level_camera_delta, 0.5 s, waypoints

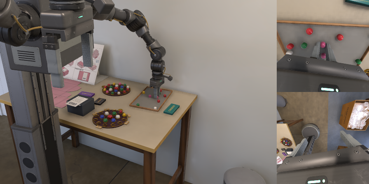R -129 188 510, 0 100 0, -30 0 -96, 110. L 122 754 1575, 0 100 0, -55 0 -84, 20. Base. Camera 779, 0 42 91, 100 0 0

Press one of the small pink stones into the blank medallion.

R500500500 L498477497500500501481 B500500500
